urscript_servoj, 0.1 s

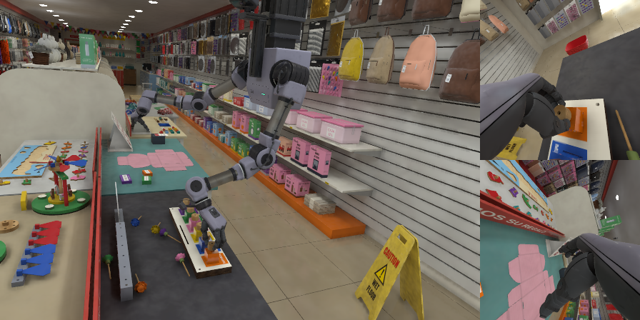R joints 40 38 49 157 69 -154, 541 -698 328, -35 -46 -82, 62 -77 16, 96, tips 15 -12 123, 26 105 124, 5 106 125, -16 106 122, -40 102 103. L joints 12 0 60 -30 -94 127, 391 369 98, 0 0 -100, 55 -84 0, 25, tips 15 -26 124, 22 -66 125, 5 -67 125, -12 -43 56, -28 -40 51. Torso joints 696. Base. Camera 734 1361 745, -38 -88 -28, -92 37 8
servoj([0.6897, 0.6581, 0.8627, 2.7489, 1.1974, -2.6809]) # right
rq_move(0) # right
set_thumb([0.015, -0.012, 0.123]) # right
set_index([0.026, 0.105, 0.124]) # right
set_middle([0.005, 0.106, 0.125]) # right
set_ring([-0.016, 0.106, 0.122]) # right
set_little([-0.040, 0.102, 0.103]) # right
servoj([0.2130, -0.0054, 1.0432, -0.5297, -1.6401, 2.2184]) # left
rq_move(188) # left
set_thumb([0.015, -0.026, 0.124]) # left
set_index([0.022, -0.066, 0.125]) # left
set_middle([0.005, -0.067, 0.125]) # left
set_ring([-0.012, -0.043, 0.056]) # left
set_little([-0.028, -0.040, 0.051]) # left
set_torso([0.696])
set_base([0.000, 0.000, 0.0000])

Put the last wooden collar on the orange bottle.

servoj([0.0457, -0.0209, 1.2235, -0.6773, -1.3757, 1.8214]) # left
rq_move(227) # left
set_thumb([0.015, -0.043, 0.119]) # left
set_index([0.022, -0.058, 0.123]) # left
set_middle([0.005, -0.057, 0.121]) # left
set_ring([-0.012, -0.042, 0.056]) # left
set_little([-0.027, -0.040, 0.051]) # left
